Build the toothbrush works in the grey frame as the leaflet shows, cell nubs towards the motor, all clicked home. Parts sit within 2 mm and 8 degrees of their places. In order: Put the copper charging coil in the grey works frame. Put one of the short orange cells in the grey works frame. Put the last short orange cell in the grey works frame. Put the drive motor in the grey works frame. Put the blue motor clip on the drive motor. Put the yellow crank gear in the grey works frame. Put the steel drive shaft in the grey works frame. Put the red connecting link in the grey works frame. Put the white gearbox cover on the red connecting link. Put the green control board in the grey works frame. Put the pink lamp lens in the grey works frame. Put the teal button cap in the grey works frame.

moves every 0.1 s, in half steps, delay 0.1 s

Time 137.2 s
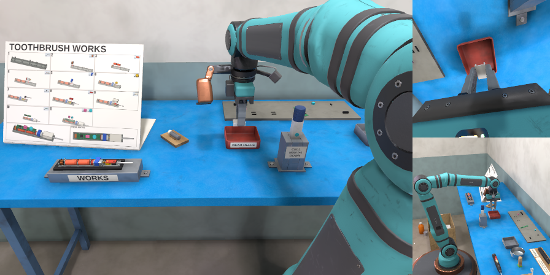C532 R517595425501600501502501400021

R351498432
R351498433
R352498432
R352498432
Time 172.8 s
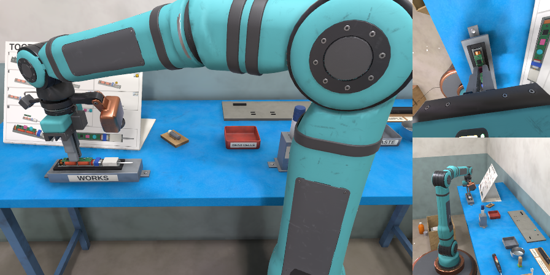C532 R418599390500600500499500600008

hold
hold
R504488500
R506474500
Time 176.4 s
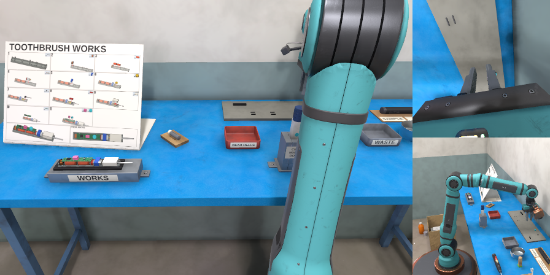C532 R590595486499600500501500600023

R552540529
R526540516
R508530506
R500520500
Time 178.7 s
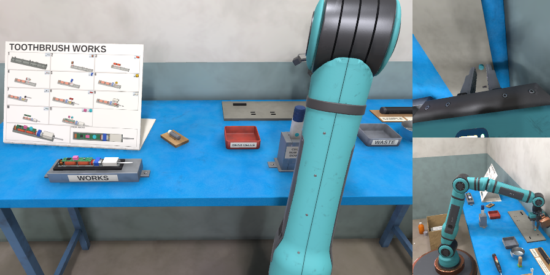C532 R599607491500600500501500600023

R498510498
hold
hold
hold
R498496498500500500477
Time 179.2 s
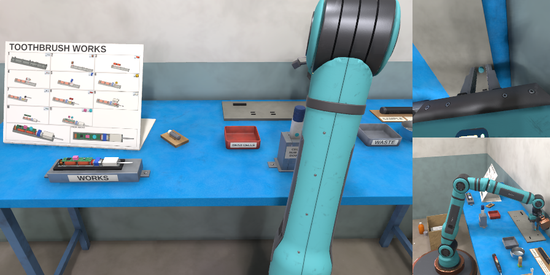C532 R599609491500600500501500600023

hold
hold
R498498498
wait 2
R498482498
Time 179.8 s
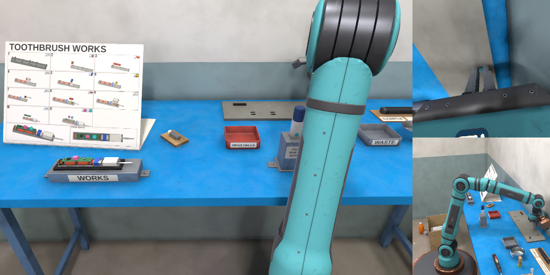C532 R599609491500600500501500600011

R496464498
R488442492
R476430484
R450434471
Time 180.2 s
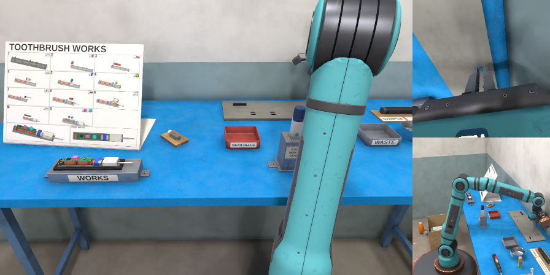C532 R598602490500600500501500600011

R421446455
R393468437
R375482427
R365494421
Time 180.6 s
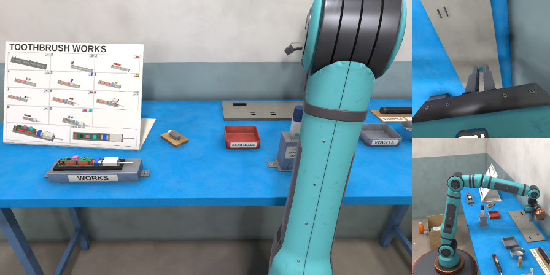C532 R584594482500600500501500600011

R361498420
R361498419
R361498419
R361498419
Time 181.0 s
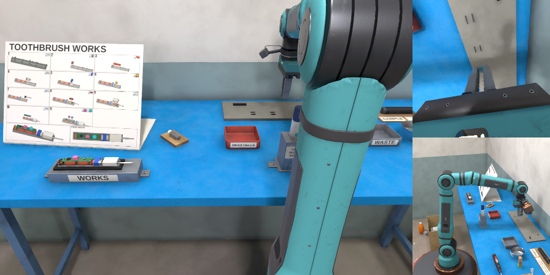C532 R559594468501600500501500600011

R361498419500498502500
R361498419
R363498419
R362498418
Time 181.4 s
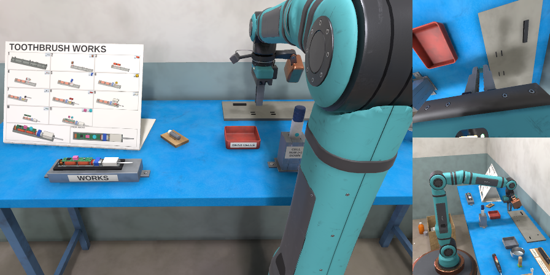C532 R535594454501600501500499600011

R362498418
R362498418
R362498420
R362500420498498502500
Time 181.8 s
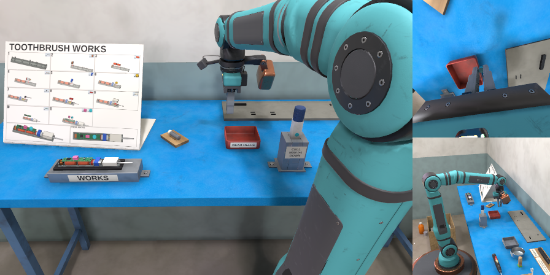C532 R510594440501600501500499600011

R362500420
R362498420
R362498419
R361498419
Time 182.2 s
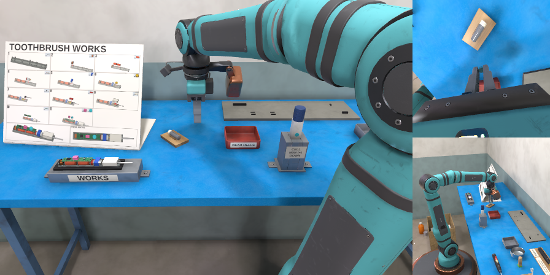C532 R486594426501600501500499600011

R361498419
R360498419
R361498421
R360498421
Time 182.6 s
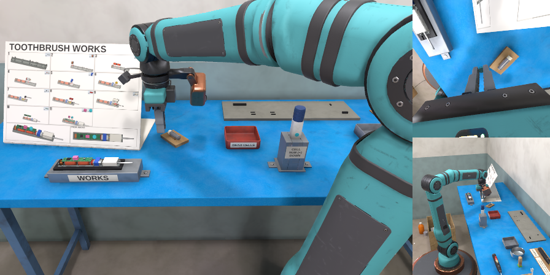C532 R462594412501600501500499600011

R362498421
R370498425
R382498431
R400500441
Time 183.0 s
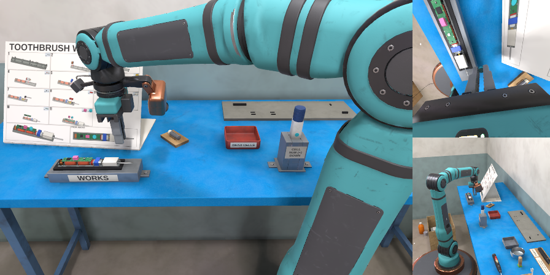C532 R438594399501600501500499600011

R418500452
R442504466
R464508478
R482512490
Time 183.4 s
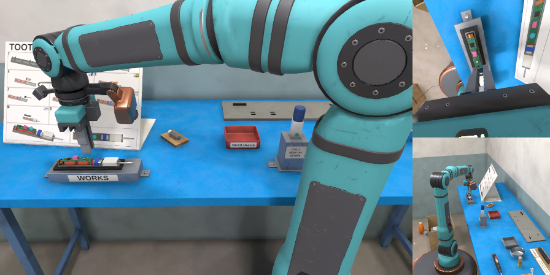C532 R424595391500600500500500600011

R494510494
R500506498500498500500
hold
hold
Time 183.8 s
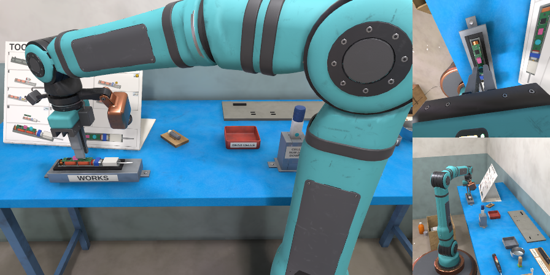C532 R423597390500600500499500600011

hold
R500496498
hold
R502496498
hold
R504498498
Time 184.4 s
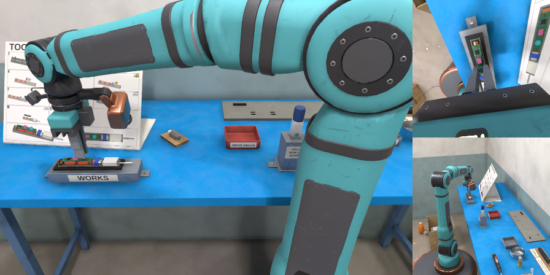C532 R423596390500600500499500600011

hold
hold
hold
R502496498
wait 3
R502498498
hold
R504500498
hold
hold
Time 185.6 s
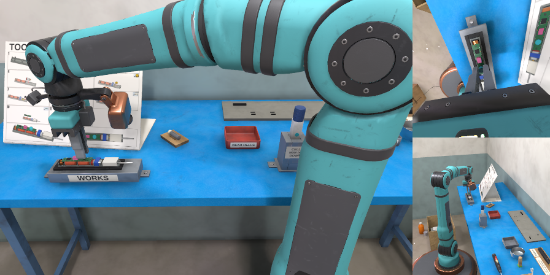C532 R423597390500600500499500600011

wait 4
R502498498
R502502498
R502504500
R502506500
R502508498
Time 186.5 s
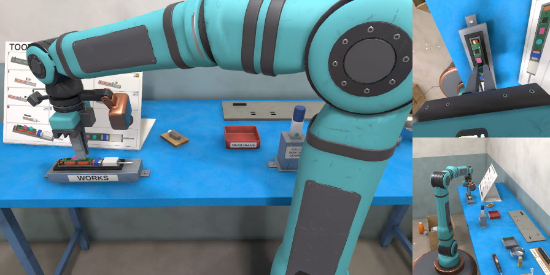C532 R423597390500600500499500600011

R502512498
R502518498
R502524498
R502526498
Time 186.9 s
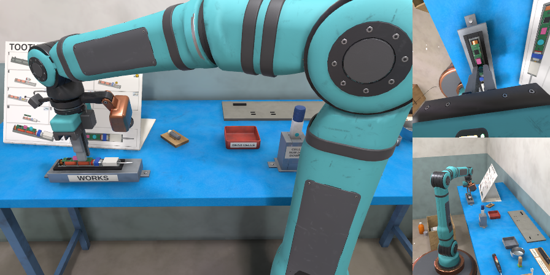C532 R423599390500600500499500600011

R502522498
R502510498
R502496498
R502492498
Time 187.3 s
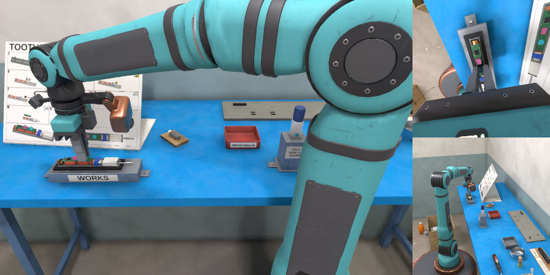C532 R423599390500600500499500600011

hold
R502494498
hold
hold
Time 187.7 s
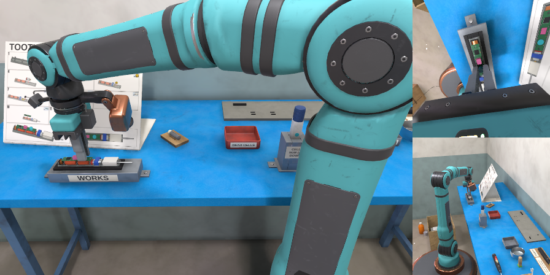C532 R423598390500600500499500600011

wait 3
R502500498
R502502498
hold
R502500498
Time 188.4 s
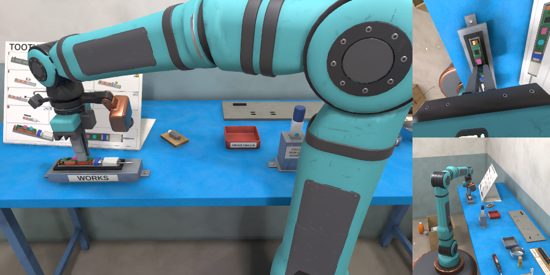C532 R423599390500600500499500600011

hold
R502500498
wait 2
R502500498500500500540
R502500498500500500540
R502500498500500500540
R502498498500500500532
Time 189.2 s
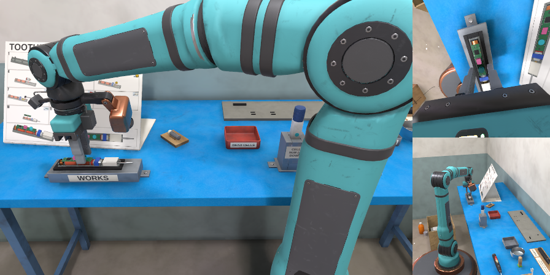C532 R423599390500600500499500600049

hold
hold
R502490498
R502476498
R502454498
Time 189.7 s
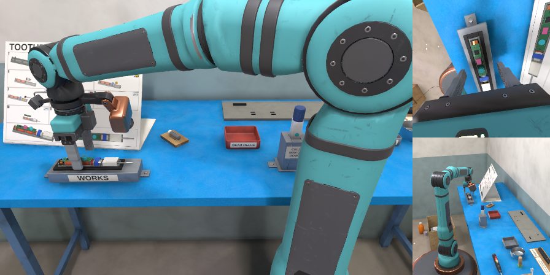C532 R423599390500600500499500600071

R506430496
R514410492
R526400484
R536404479
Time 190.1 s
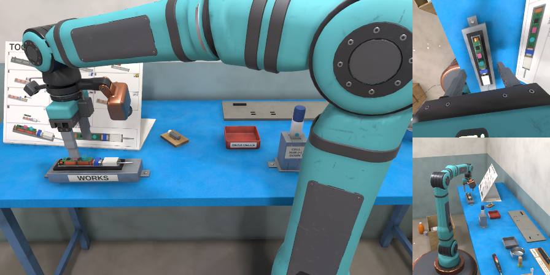C532 R425586389500600500499500600071

R540420477
R540442479
R532460482
R522476486
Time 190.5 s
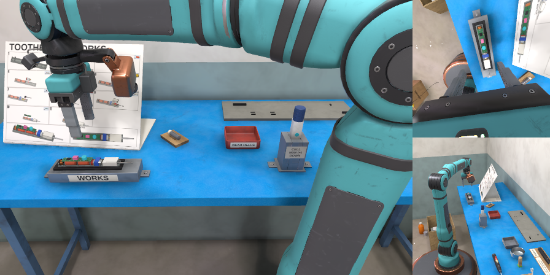C532 R431573386500600500499500600071

hold
R504498496
hold
R502500498
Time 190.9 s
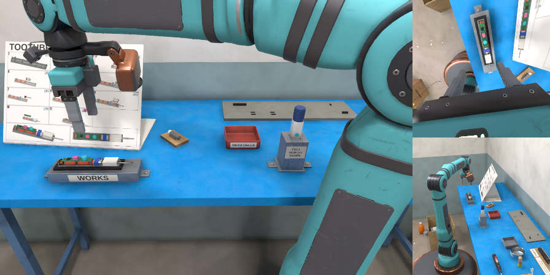C532 R433571385500600500499500600071

hold
hold
hold
hold
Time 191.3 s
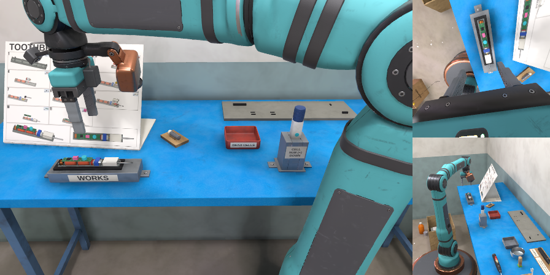C532 R433571385500600500499500600071

hold
hold
hold
hold
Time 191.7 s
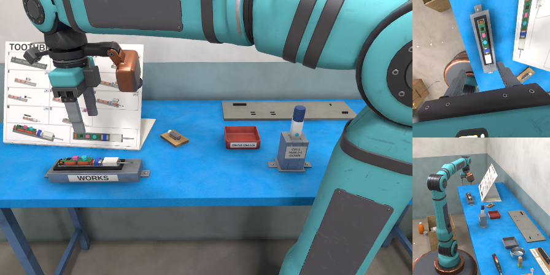C532 R433571385500600500499500600071

done
